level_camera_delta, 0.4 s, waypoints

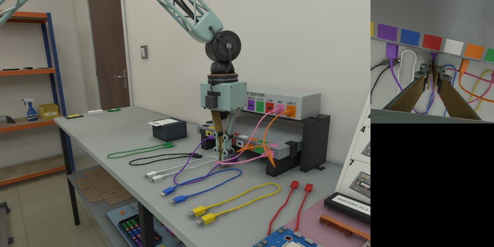R 111 311 761, 1 100 0, 64 -1 -77, 3. Camera 343, -1 25 97, 100 4 0

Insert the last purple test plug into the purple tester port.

R458504481500496501521
